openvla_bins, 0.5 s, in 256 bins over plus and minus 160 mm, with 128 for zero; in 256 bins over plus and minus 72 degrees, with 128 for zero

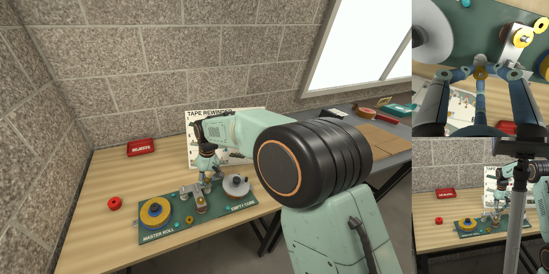R 4 179 677, 0 82 58, -100 2 -2, 23, tips 0 -19 146, 17 9 146, -17 10 146. Base. Camera 619, 0 -81 -58

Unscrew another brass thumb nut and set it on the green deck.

128 128 128 128 81 95 15 128 128 128 128 128 128 128 128 128 128 128 128
